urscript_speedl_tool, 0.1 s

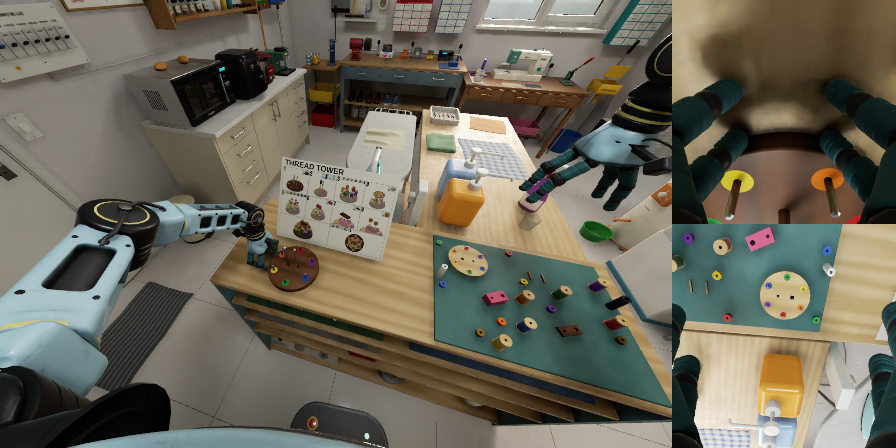R 447 280 335, 0 100 0, -99 0 17, 112, tips 19 -66 131, 19 66 131, -19 66 131, -19 -66 131. L -250 672 451, 0 100 0, 31 0 95, 48, tips 19 32 131, 19 -32 131, -19 -32 131, -19 32 131. Base. Head 10 47. Camera 689, 0 74 68, 100 0 0

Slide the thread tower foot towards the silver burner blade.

speedl(in_tool([-0.001, 0.004, -0.001, 0.00, 0.00, 0.00]), a=5) # right
rq_move(0) # right
set_thumb([0.000, 0.000, 0.000]) # right
set_index([0.000, 0.000, 0.000]) # right
set_middle([0.000, 0.000, 0.000]) # right
set_ring([0.000, 0.000, 0.000]) # right
speedl(in_tool([-0.047, -0.002, -0.001, 0.00, 0.00, 0.00]), a=5) # left
rq_move(146) # left
set_thumb([0.000, 0.000, 0.000]) # left
set_index([0.000, 0.000, 0.000]) # left
set_middle([0.000, 0.000, 0.000]) # left
set_ring([0.000, 0.000, 0.000]) # left
set_base([0.000, 0.000, 0.00])
set_head([0.00, 0.00])
